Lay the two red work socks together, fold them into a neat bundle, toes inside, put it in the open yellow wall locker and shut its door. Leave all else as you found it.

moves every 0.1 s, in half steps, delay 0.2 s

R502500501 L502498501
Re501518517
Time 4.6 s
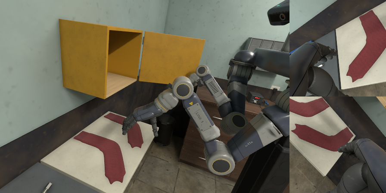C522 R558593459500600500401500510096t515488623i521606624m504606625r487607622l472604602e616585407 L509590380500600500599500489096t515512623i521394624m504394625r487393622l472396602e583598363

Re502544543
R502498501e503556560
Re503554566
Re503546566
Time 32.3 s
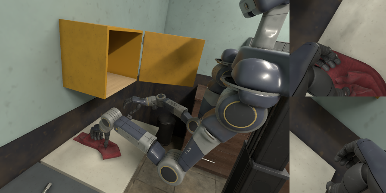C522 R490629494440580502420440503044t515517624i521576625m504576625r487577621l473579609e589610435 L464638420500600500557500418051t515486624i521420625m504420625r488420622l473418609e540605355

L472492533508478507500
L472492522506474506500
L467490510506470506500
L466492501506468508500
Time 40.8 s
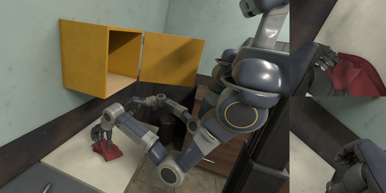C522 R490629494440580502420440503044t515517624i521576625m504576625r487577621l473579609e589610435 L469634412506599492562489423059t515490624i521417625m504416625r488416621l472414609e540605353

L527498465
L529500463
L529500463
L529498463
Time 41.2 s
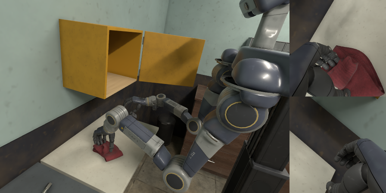C522 R490629494440580502420440503044t515517624i521576625m504576625r487577621l473579609e589610435 L473634407506599492562490423059t515490624i521417625m504416625r488416621l472414609e545607350

L531498464
L531500464
L530500461
L530500461
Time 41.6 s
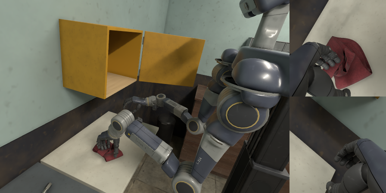C522 R490629494440580502420440503044t515517624i521576625m504576625r487577621l473579609e589610435 L480634398506599492562490423059t515490624i521417625m504416625r488416621l472414609e552609345

L529498465
L527490469503500503500
L521482475508500507500
L507478492515500511500
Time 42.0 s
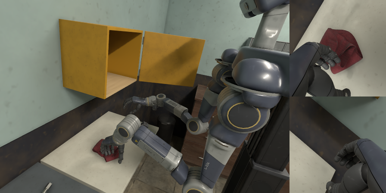C522 R490629494440580502420440503044t515517624i521576625m504576625r487577621l473579609e589610435 L486634390506600492562490423058t515490624i521417625m504416625r488416621l472414609e560611342

L492476512520500515500
L478484533521500518500
L470494545520500517500
L474498540517500512500
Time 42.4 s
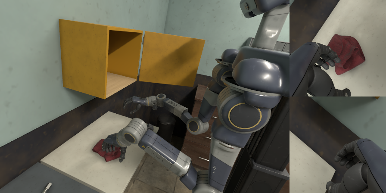C522 R490629494440580502420440503044t515517624i521576625m504576625r487577621l473579609e589610435 L487630389498600503563504422058t515490624i521417625m504416625r488416621l472414609e567611339

L483496526512500508500
L492498512506500506500
hold
hold
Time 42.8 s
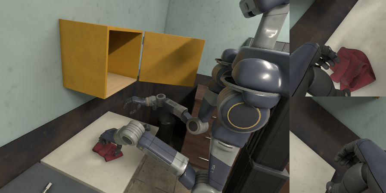C522 R490629494440580502420440503044t515517624i521576625m504576625r487577621l473579609e589610435 L481629398488598515562519424058t515490624i521417625m504416625r488416621l472414609e566611339

L503498499
hold
hold
L493500508499494497500
L481504519496484494500
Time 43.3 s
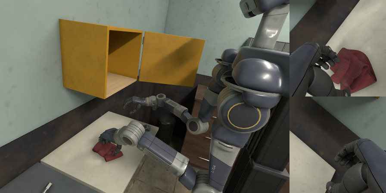C522 R490629494440580502420440503044t515517624i521576625m504576625r487577621l473579609e589610435 L480629399487598516561521424058t515490624i521417625m504416625r488416621l472414609e566611339

L466506531494476494500
L458508537491472490500
L463512534487476487500
L475516523486482485500
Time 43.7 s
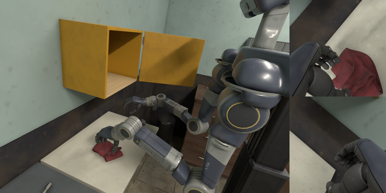C522 R490629494440580502420440503044t515517624i521576625m504576625r487577621l473579609e589610435 L476630403489599512570516431058t515490624i521417625m504416625r488416621l472414609e561611341

L493518508487490483500
L511516493487496483500
L525508481491500490500
L534500473497500497500
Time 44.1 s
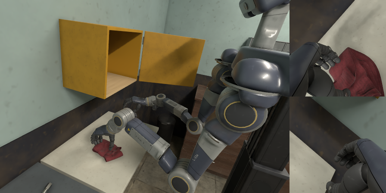C522 R490629494440580502420440503044t515517624i521576625m504576625r487577621l473579609e589610435 L471634407502600499580498441058t515490624i521417625m504416625r488416621l472414609e550609348

L540498469499500497500
L540498469
L540500469
L540500469499500497500
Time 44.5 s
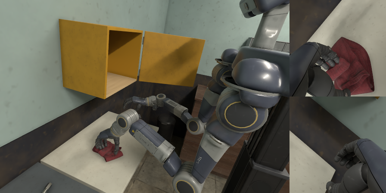C522 R490629494440580502420440503044t515517624i521576625m504576625r487577621l473579609e589610435 L478635402505600496580493441058t515490624i521417625m504416625r488416621l472414609e553610346

L539498471
L539498471499500497500
L541498472
L541498472498500499500
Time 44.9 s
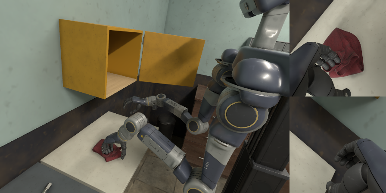C522 R490629494440580502420440503044t515517624i521576625m504576625r487577621l473579609e589610435 L487635395507600495580492441058t515490624i521417625m504416625r488416621l472414609e562611341

L537496470
L534490475501500503500
L519476487508500509500
L503468499511500516500
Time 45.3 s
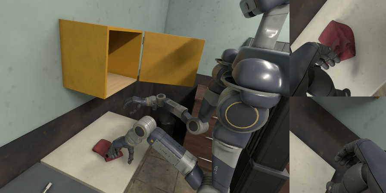C522 R490629494440580502420440503044t515517624i521576625m504576625r487577621l473579609e589610435 L495634389507600495580492441058t515490624i521417625m504416625r488416621l472414609e570611336

L478478516513500517500
L458492532513502517500
L449496540513500517500
L451498540512500515500
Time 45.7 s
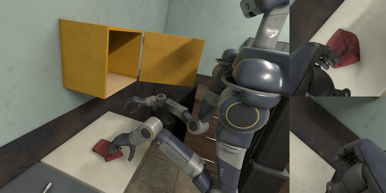C522 R490629494440580502420440503044t515517624i521576625m504576625r487577621l473579609e589610435 L493629391495600503580506441058t515490624i521417625m504416625r488416621l472414609e576610334

L460498531508500513500
L474498521507500511500
L488498511
hold
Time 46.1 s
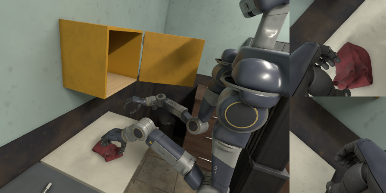C522 R490629494440580502420440503044t515517624i521576625m504576625r487577621l473579609e589610435 L482629399485598511579519441058t515490624i521417625m504416625r488416621l472414609e570611337

hold
hold
L503508499500506500500
L504516499500510500500
L506526500500514500500
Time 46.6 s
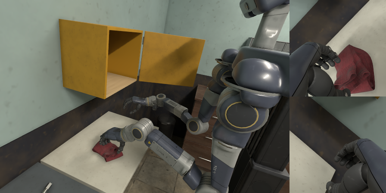C522 R490629494440580502420440503044t515517624i521576625m504576625r487577621l473579609e589610435 L481629400484598512579520442058t515490624i521417625m504416625r488416621l472414609e570611337

L506532500500518500500
L504532499500512500500
L503528499
L503526499500502500500
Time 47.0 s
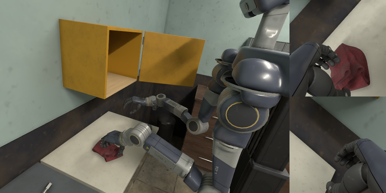C522 R490629494440580502420440503044t515517624i521576625m504576625r487577621l473579609e589610435 L482634400485598514572520433058t515490624i521417625m504416625r488416621l472414609e571611336

L503522499
L503518499
L503512499
hold
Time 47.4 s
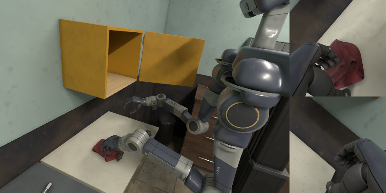C522 R490629494440580502420440503044t515517624i521576625m504576625r487577621l473579609e589610435 L482640400485598514570520432058t515490624i521417625m504416625r488416621l472414609e572611336

Lm500501500
hold
Lt500500501
Li500500501
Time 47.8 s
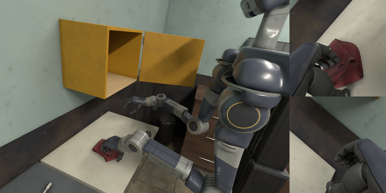C522 R490629494440580502420440503044t515517624i521576625m504576625r487577621l473579609e589609435 L482641400485598514570520432058t515490624i521417625m504416625r488416621l472414609e572611336

hold
Lm500501501
Lt500496500i500503500m500504501r500504500l500505500
L500512500m500505500r500505500
L497512503m500506500r500505500l500505500
L496510505i500505500m500506500r500505500l500505500
L496510505t500495500m500506500r500505500l500505500
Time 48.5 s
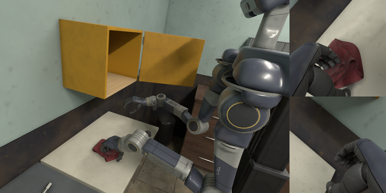C522 R490629494440580502420440503044t515517624i521576625m504576625r487577621l473579609e589609435 L482640400486598514570520432056t515490625i521418626m504419626r488419621l472418609e572611336

L497510503i500506500m500506500r500505500l500505500
L499510504t500499500i500506500m500506500r500505500l500505500
L499510504i500507500m500506500r500505500l500505500
L497510503i500507499m500506499r500504500l500505500
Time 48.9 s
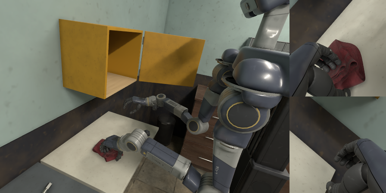C522 R490629494440580502420440503044t515517624i521576625m504576625r487577621l473579609e589609435 L481640401486598514570520432050t515489624i521424626m504425626r488425621l472424609e570611337

L497510503i500507499m500507499r500504500l500505500
L499512504t500499500i500507500r500504500l500505500
L499512504m500505500r500504500l500505500
L499512502i500505500m500505500r500504500l500505500
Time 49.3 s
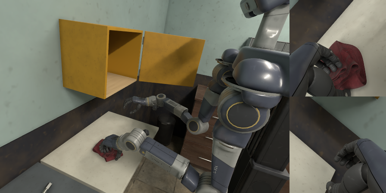C522 R490629494440580502420440503044t515517624i521576625m504576625r487577621l473579609e589609435 L480640403485598514570520432044t515491624i521431625m504431625r488431621l472430609e569611337

L499512502i500507499m500505500r500504500l500505500
L499512504i500507499m500505500r500504500l500505500
L499512504i500506500m500505500r500504500l500505500
L499512502i500505500m500505500r500504500l501505500
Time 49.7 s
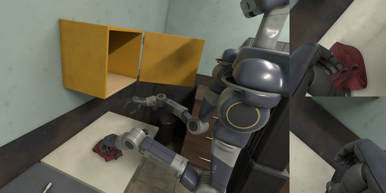C522 R490629494440580502420440503044t515517624i521576625m504576625r487577621l473579609e589609435 L479640403485598514570520432040t515492624i521437626m504437625r488436621l472436609e568611338

L499512502i500506500m500505500r500504500l501505500
L499512502i500507500m500505500r500504500l500505500
L500512500i500507500m500505500r500504500l500505500
L503512499i500507499m500505500r500504500l500505500
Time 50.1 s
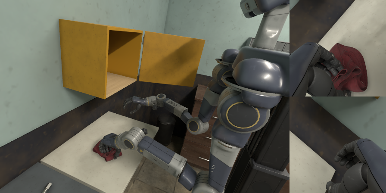C522 R490629494440580502420440503044t515517624i521576625m504576625r487577621l473579609e589610435 L478640404485598514570521432035t515492624i521442626m504441625r488440621l472442609e567611338

Li500507498m500505500r500504500l500505500
Lm500505500r500504500
Lt501475497i499511496m500504498r500507500
Lt503458490i498519491m500508495
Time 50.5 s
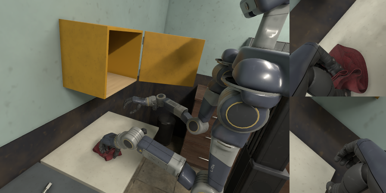C522 R490629494440580502420440503044t515517624i521576625m504576625r487577621l473579609e589610435 L477640405484598515570521432027t515490624i521449626m504447626r488446621l472449609e567611339

L506512496499500497500t505448480i496525486m501512493
Lt504456481m501513495
hold
Lt504456479m502512495
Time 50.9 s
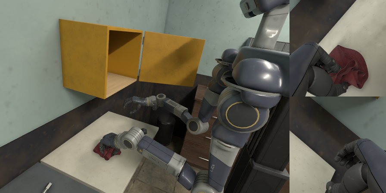C522 R490629494440580502420440503044t515517624i521576625m504576625r487577621l473579609e589610435 L477640405484598515570521432008t516476624i521454624m504451623r488451622l472451609e567611339

L506504496502500501500t504455479m501513494
L506494496506500506500t504455478
L506478496513498513500t504455478
L506462496517498518500t504455478
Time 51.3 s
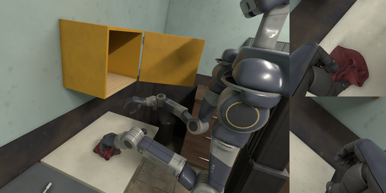C522 R490629494440580502420440503044t515517624i521576625m504576625r487577621l473579609e589610435 L477640405484597516570523432006t517474624i521453625m505453625r488452622l472451609e567611338

L506448496520496522500t504455478i496524486
L506442496520494522500
L506452496517494518500
L503468497513496513500
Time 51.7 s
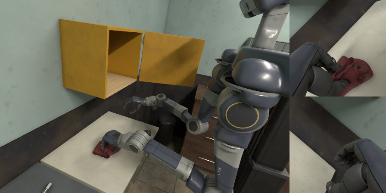C522 R490629494440580502420440503044t515517624i521576625m504576625r487577621l473579609e589610435 L478632405471592526567539437005t517473624i522452625m504453625r488452622l472451609e574611335

L503484499506498506500
hold
hold
hold
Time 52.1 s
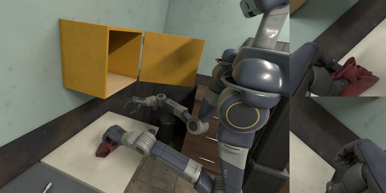C522 R490629494440580502420440503044t515517624i521576625m504576625r487577621l473579609e589610435 L478624404461586534565551443005t518472624i522451625m504453626r488452622l472451609e579610333

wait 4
R503498499t500501500i500499500 L502498501
R508492501499496502500t500505500i500495500m500496500r500495500l500495500 L510488501502500501500
R515484505499492504500e485496501 L522472503503498503500
R524474510498488506500i500495500m500496500 L542452506503498505500
R532468511496484505500t500504500i500495500m500496500r500496500l500495500 L558432509504498506500
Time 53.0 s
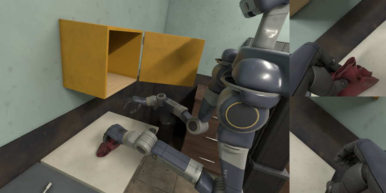C522 R491628494439579501421439502040t515520624i521574625m504574625r487575621l473576609e589610435 L479623405461585534564552444005t518472624i522451625m504453626r488452622l472451609e579610332

R539460515496482507500i500495500m500496500r500496500l500495500 L564422511504498506500
R543456517495480509500t500504500i500495500m500496500r500496500l500495500 L562418510506498506500
R545454517495478509500t500504500i500495500m500496500r500496500l500495500 L552414513506496506500
R545452517493476508500t500504500i500495500m500496500r500496500l500495500 L539408515506496506500
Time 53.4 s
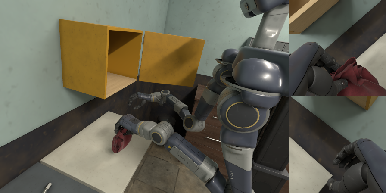C522 R498620497436576491424435494030t515524624i521567625m504569625r487569621l472570609e584608438 L491607407456582536563557447005t518472624i522451625m504453626r488452622l472451609e585608329

R545450517493476508500t499504500i500495500m500496500r500496500l500495500 L525402515506496508500
R545452517495476509500t499504500i500495500m500496500r500496500l500495500 L516398514506496508500
R547452518495476509500t500504500i500495500m500496500r500496500l500495500 L514396515506496506500
R547450516493476508500t500504500i500495500m500496500r500496500l500495500 L513396517506494506500
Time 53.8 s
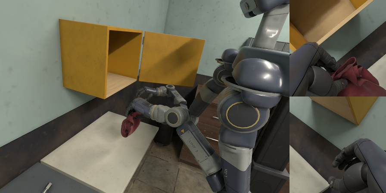C522 R508609500433571476431430484020t515528624i521561625m504564625r487564621l472564609e577605447 L499586411451578538561562452005t518471624i522451625m504452626r488452622l472451609e582609329

R546450515493476508500t500504500i500495500m500496500r500496500l500494500e497482558 L511398516506494508500
R545452517494476511500t500504500i500494500m500496500r500496500l500494500e514486559 L508398515506494508500
R547452518494478511500t500504500i500494500m500495500r500496500l500494500e524486561 L499398516507492511500
R545450517495478509500t500505500m500495500r500496500e546490564 L488400517508492513500
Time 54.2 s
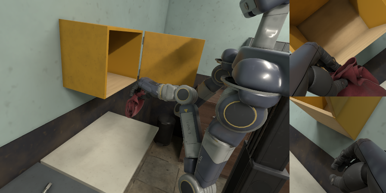C522 R518598504434565461440424475009t515533624i521555626m504559625r487559621l472557609e574601459 L501563415445573540559568457005t517471624i522450625m504452626r488452622l472451609e559611341

R546450515495476509500t500505500m500495500r500495500e568492567 L475406517508490513500e422450581
R546450515492476510500t500505500m500495500r500495500e576486568 L465414518508488513500
R546450515492478510500t500505500m500496500r500496500e573476565 L448436523507490511500
R544452513493478508500t500505499i500497499m500499500e572468562 L432460528504494506500
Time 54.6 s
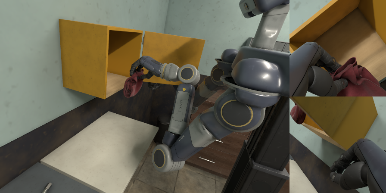C522 R528587508438558447451419469000t515538624i521551626m504554625r487554621l472553609e584599473 L496542419436565540556576465005t517471624i522450626m504452626r488452622l472451609e536601360

R541450510493478508500t502519492i499489495m500496497e567462558 L416480531503496503500m501514491
R540448507492480506500t502520491i499488495m500495497e561458552 L406496536
R540444501491484503500t502514494i499491496m500497498e550462540 L403502537501498503500
R537440496489488503500t501503499i499496499m500500501e538472525 L403504537501496503500
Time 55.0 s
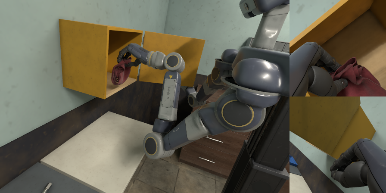C522 R537577511444552436461415466000t515542624i521551626m504551625r487551621l472552609e600592487 L482534425432562538554578470005t517471624i522450626m504452626r488452622l472451609e527594366

R534436488487492500500t501500500i499498499e523486512 L405504538
R529434482485496495500e515498501 L406502536502498501500
R528432480484498492500e511500497 L411504533502498501500
R528432480483498494500t501503499e511500499 L422510531500498500500
